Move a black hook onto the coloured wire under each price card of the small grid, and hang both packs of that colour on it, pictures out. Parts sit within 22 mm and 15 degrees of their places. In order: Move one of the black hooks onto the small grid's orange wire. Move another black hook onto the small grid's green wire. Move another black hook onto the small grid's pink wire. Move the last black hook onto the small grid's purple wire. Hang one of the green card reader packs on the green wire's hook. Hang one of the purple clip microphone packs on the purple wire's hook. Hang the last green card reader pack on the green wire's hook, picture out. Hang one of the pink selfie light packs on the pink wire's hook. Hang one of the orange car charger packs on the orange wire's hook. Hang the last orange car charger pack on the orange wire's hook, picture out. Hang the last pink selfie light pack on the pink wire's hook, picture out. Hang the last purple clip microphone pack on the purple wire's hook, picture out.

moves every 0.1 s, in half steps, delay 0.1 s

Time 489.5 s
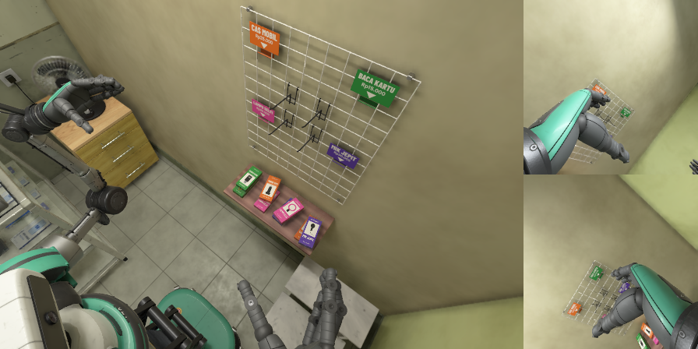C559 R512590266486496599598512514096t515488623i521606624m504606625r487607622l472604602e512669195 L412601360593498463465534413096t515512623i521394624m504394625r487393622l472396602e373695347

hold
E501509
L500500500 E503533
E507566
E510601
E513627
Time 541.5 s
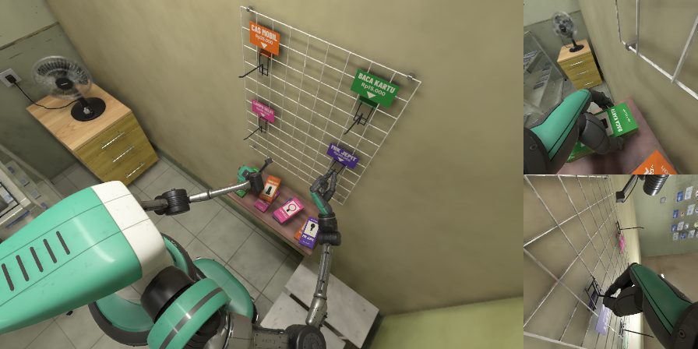C559 R563690370547442566417497556000t516539624i516553626m506544564r490543557l478541552e531706245 L491769419524591533579502439059t515489624i523415626m507416625r490457556l478458551e419729361

hold
R499500501
hold
hold
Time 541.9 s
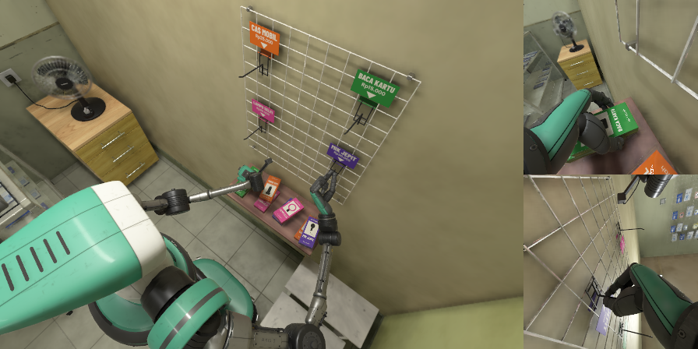C559 R563691370546440566417497556000t515539624i516553626m506544564r490543557l478541552e531707246 L491769419524591533579502439059t515489624i523415626m507416625r490457556l478458551e419729361

hold
Rt501504499i501496499
Rt499500500i500499500
Rt500499500i500501500
Rt500499500i499502500
Rt501498500i500503500
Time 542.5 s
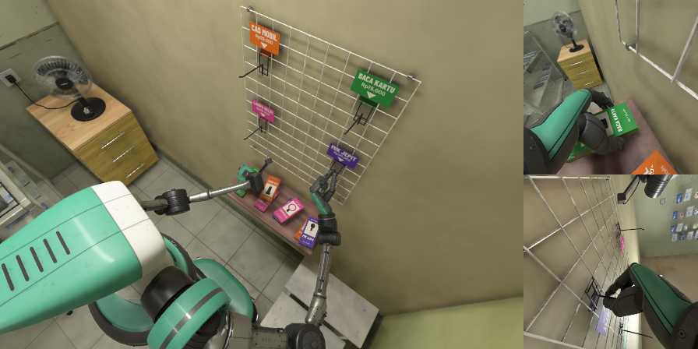C559 R563692370546440566417497556000t515537625i516554626m506544564r490543557l478541552e531707246 L491769419524591533579502439059t515489624i523415626m507416625r490457556l478458551e419729361

Rt501498499i499507501
Rt500492499i498516500m500499504r500500502l500499502
Rt500485499i498520499m500500506l501498503
Rt500484500i499517499m500501505r500497504l501497503
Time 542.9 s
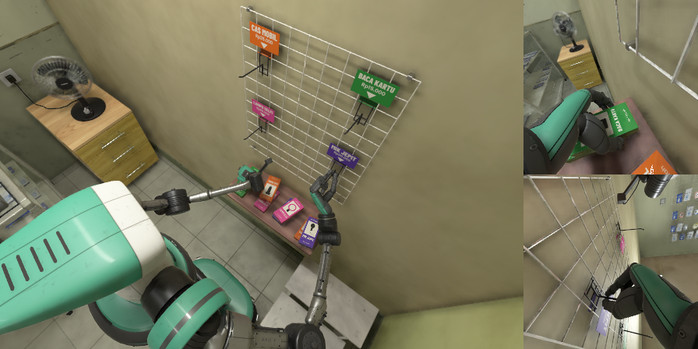C559 R563692370546440566417497556000t515534624i516555626m506544564r490543557l478541552e531707246 L491769419524591533579502439059t515489624i523415626m507416625r490457556l478458551e419729361

Rt500491501i500509499m500501504r500499504l500499505
Rt500498501l500500504
Rm500500502r500500502
R497504497i500499500m500500502r500500502l501500502
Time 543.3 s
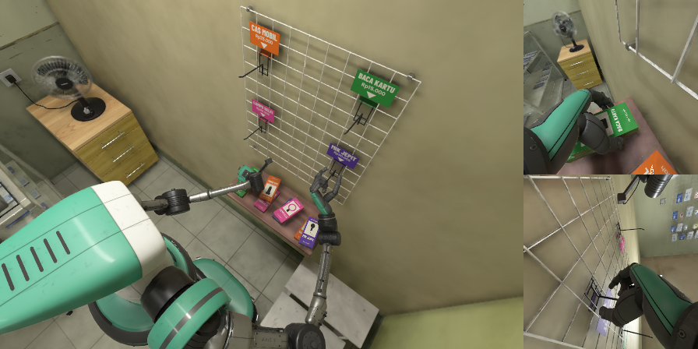C559 R563692370546440566417497556025t515519625i515574626m506545571r490541562l478539558e531707246 L491770419524591533579502439059t515489624i523415626m507416625r490457556l478458551e419729361

R497514494r500500502
R491530486r500500502
R481548477m500499501e494508480
R467560459499500501500r500499501
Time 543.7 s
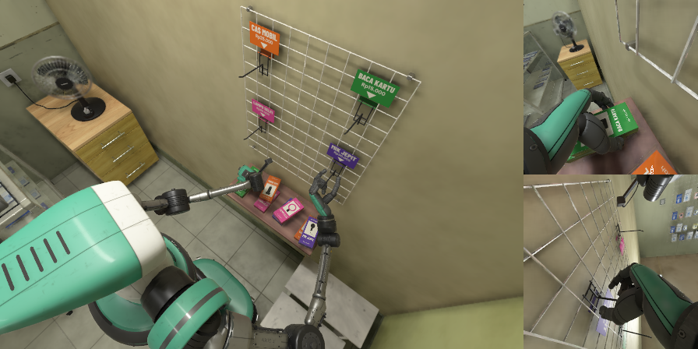C559 R562693369546440566417497556024t515520625i515573626m506545573r490541565l479539560e530708245 L491770419524591533579502439059t515489624i523415626m507416625r490457556l478458551e419729361

R454564441494502503500m500499501
R446556431486504509500
R445544430476506514500
R452534434471506517500
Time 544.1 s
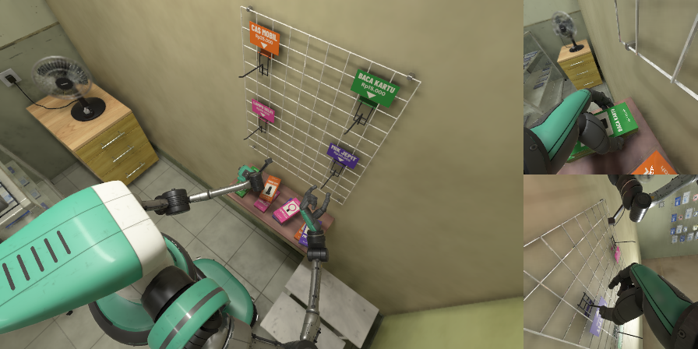C559 R554707358549445568418497557023t515520625i515573626m506543574r490540566l479539560e527708233 L491770419524591533579502439059t515489624i523415626m507416625r490457556l478458551e419729361

R464526439470506518500
R482518443470506521500
R504510446470504521500
R524502448470502521500
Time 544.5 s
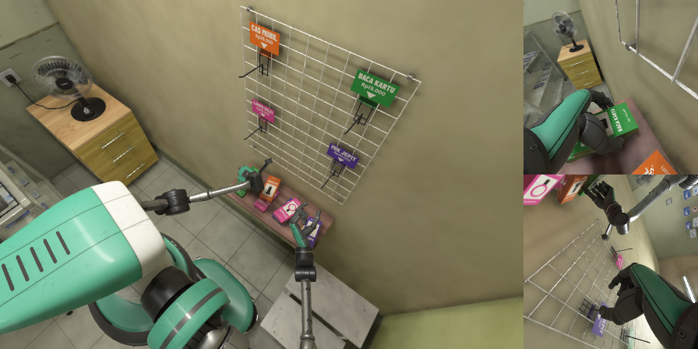C559 R547713345558467575421499561023t515520625i515573626m506543574r490540566l479539560e525694217 L491770419524591533579501439059t515489624i523415626m507416625r490457556l478458551e419729361

R539496449471502522500
R551494451470502524500
R558492453470502524500
R562490457470500524500
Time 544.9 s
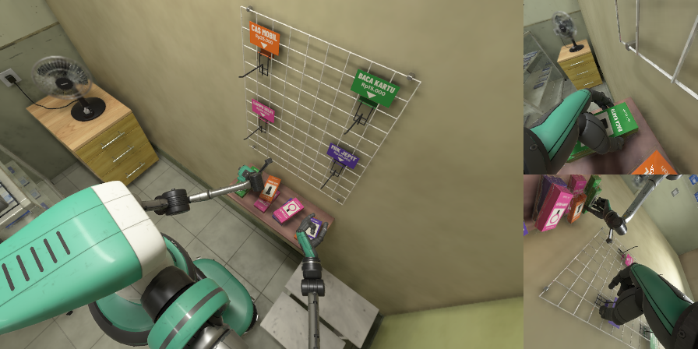C559 R553714335562493578421500562023t515520625i515573626m506543574r490540566l479539560e523675211 L491769419524591533579502439059t515489624i523415626m507416625r490457556l478458551e419729361

R562490462471500525500
R564490469471500525500
R564490472471502525500
R563490476470502524500
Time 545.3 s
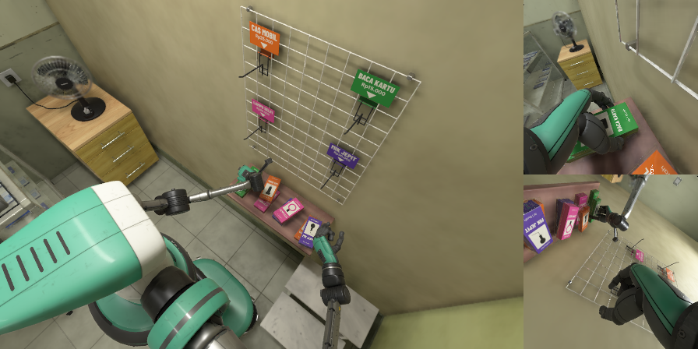C559 R566714327560520577421500562023t515520625i515573626m506543574r490540566l479539560e522661211 L491769419524591533579502439059t515489624i523415626m507416625r490457556l478458551e419729361

R563490482471500522500
R555492488475500521500
R541494494482500516500 L500500500
R523496496488500510500
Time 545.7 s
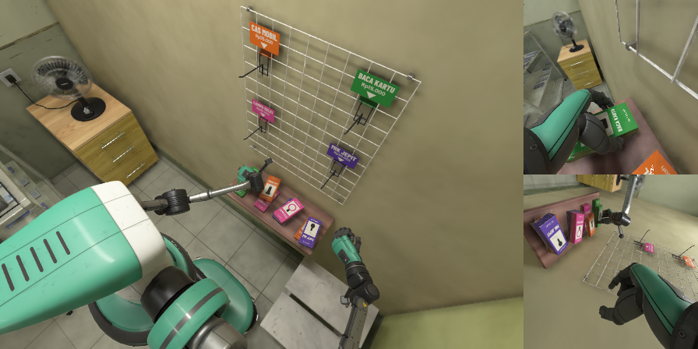C559 R578713323556544571421500562023t515520625i515573626m506543574r490540566l479539560e524648220 L491770419524591533579502439059t515489624i523415626m507416625r490457556l478458551e419729361

hold
R501498499
hold
hold
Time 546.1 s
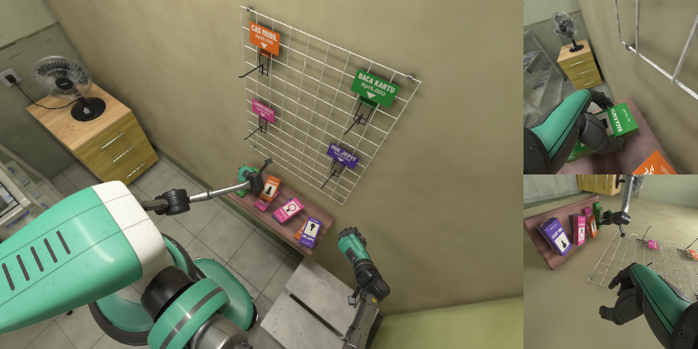C559 R581713322553550568421500561023t515520625i515573626m506543574r490540566l479539560e524645225 L491770419524591533579502439059t515489624i523415626m507416625r490457556l478458551e419729361

R494506503499500501500t500495500i500505500 L499490499
R486514506493498505500t500490500i500511500 L497476494501500499500
R475528512488496508500t500485500i500515500 L491456483507502495500e483518489
R465540517481492512500t500485500i500514500 L482442470514506488500e466538469
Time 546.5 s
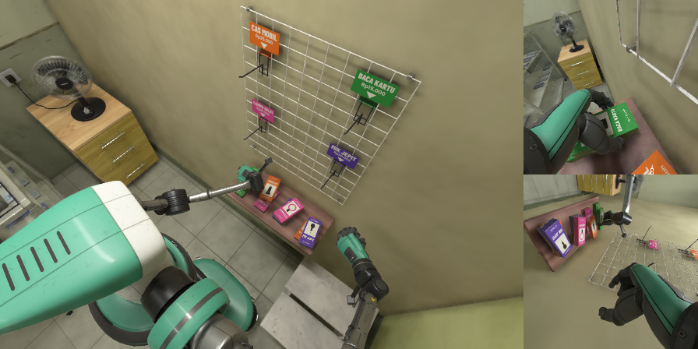C559 R580715323552552567421500561030t515516625i515578626m506543574r490540566l479539560e525645226 L491768418524591533579501439059t515489624i523415626m507416625r490457556l478458551e419729361

R453552522475490515500i500509500 L468446446527512474500e427564452
R447558525472488515500 L458456425540518460500
R444564528471490517500 L454464408546524456500
R446566529471490517500 L457462403548528457500
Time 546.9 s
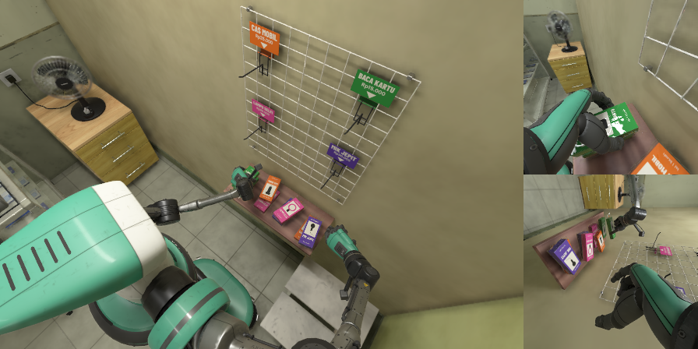C559 R571725327543567561417502556051t515501625i515592626m506543574r490540566l479539560e527641236 L487757409541579546574500433059t515489624i523415626m507416625r490457556l478458551e405740353

R447572530471488517500e516508574 L462460402548530460500
R452576532474488517500e522528561 L468456402548534463500
R457580531478490515500e525542556 L478448409548538466500
R464580530481492512500e523548551 L490440417548542468500
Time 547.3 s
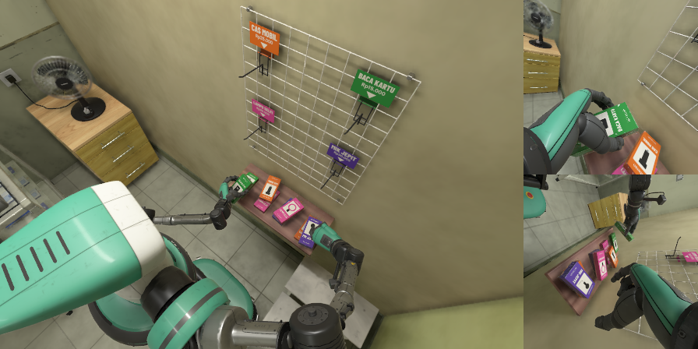C559 R561738331531581550413503549052t515501625i515592626m506543574r490540566l479539560e530642251 L480749392566551555562505421059t515489624i523415626m507416625r490457556l478458551e380746349

R468576525485492510500e519550550 L504438430551544474500
R475562524488494508500e514544541 L519434444554544480500
R484544518492496506500e510534528 L532428456556546484500
R492528512e506524514 L540422463556546487500
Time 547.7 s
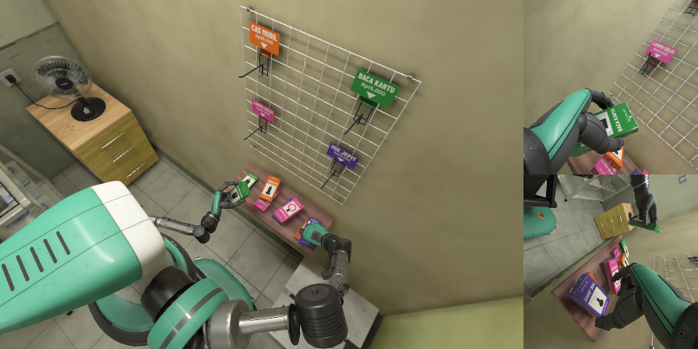C559 R553756337520590540410501544052t515501625i515592626m506543574r490540566l479539560e534652261 L481733375590515542537528411059t515489624i523416626m507416625r490457556l478458551e368742356

R497514503e503512503 L545420466558544491500
R500502500500500500500e501504499 L550414464558544494500
L552410464558542499500
L552408464558540502500
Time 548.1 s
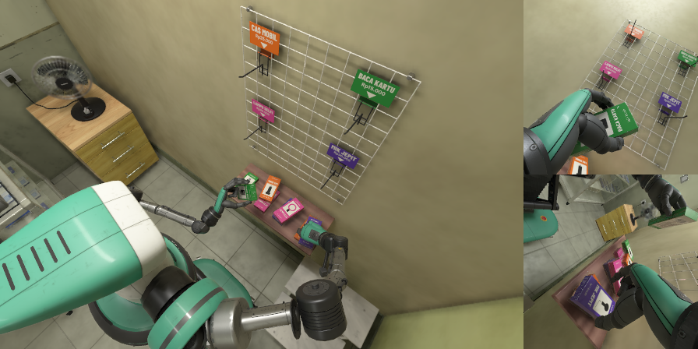C559 R552760338519591538410501543052t515501625i515592626m506543574r490540566l479539560e535655263 L490716367599498515513560421059t515489624i523416626m507416625r490457556l478458551e368735369

R500500500 L554406465558536505500e532446565
L554406465560532506500e539442564
L555406464560530509500
L557406463561528510500t502488499i501505499m499506499
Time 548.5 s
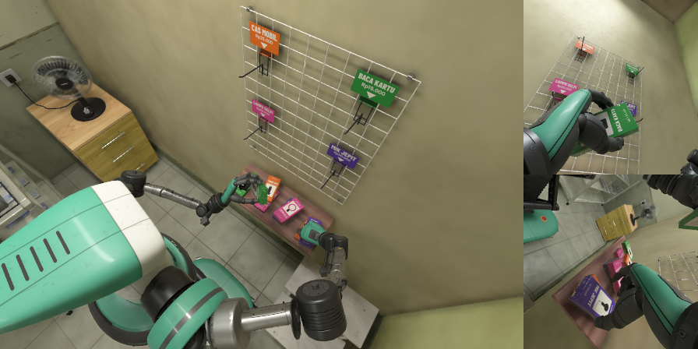C559 R552760338519591538410501543052t515501625i515592626m506543574r490540566l479539560e535655263 L501698358599500489494587451059t515489624i523416626m507416625r490457556l478458551e374725381

L557406463561526513500
L557410463563524517500e563404556
L554416463563520520500e564374557
L552426464562518522500e561344551
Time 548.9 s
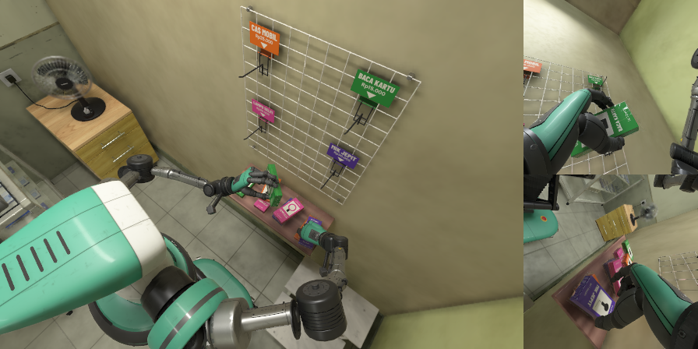C559 R552760338519591538410501543052t515501625i515592626m506543574r490540566l479539560e535655263 L513680350595518475480598493059t516489624i524416625m506416625r490457556l478458551e386711392

L544438467559516522500e551322536
L539446473553512522500t499489499m500506500
L535450477552506524500
R499498499 L535450480555504526500
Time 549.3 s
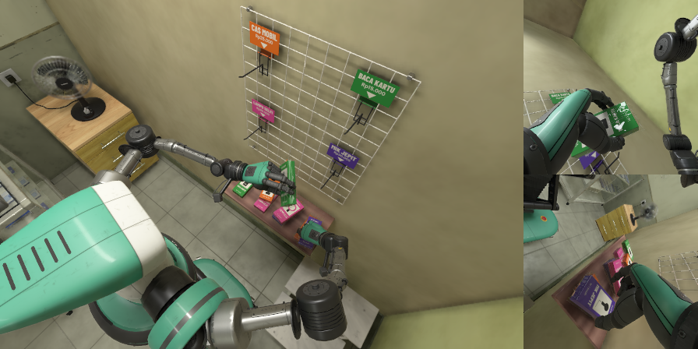C559 R552760338519591538410501543052t515501625i515592626m506543574r490540566l479539560e535655263 L522668344588541476467588533059t516489624i524415625m506416625r490457556l478458551e397678399

L533450482558502526500
L533450479561500529500
L535446477563496532500
L533444479563490532500
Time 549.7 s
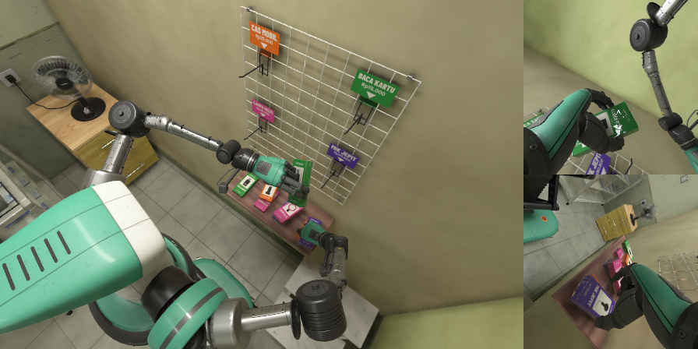C559 R552760338519591538410501543052t515501625i515592626m506543574r490540566l479539560e535655263 L528659340578562495455562564059t515490624i524416625m506416626r490457556l478458551e403642389

L532442483563482532500
L535440489559476530500e550424372
L538434494551472528500e562458383
L541436506533470520500e569492411
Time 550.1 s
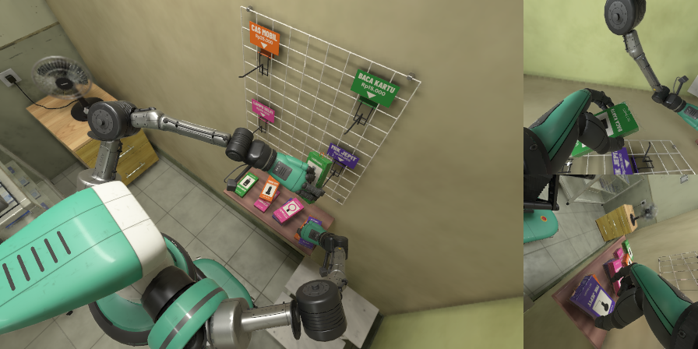C559 R552760338519591538410501543052t515501625i515592626m506543574r490540566l479539560e535655263 L534647338561573532438519576059t515490624i524416625m506416626r490457556l478458551e411620364

L542440517519470512500e566514438
L533456523507476504500e552520461
L522470518503484500500e536516473
L509486508503492500500e518510487
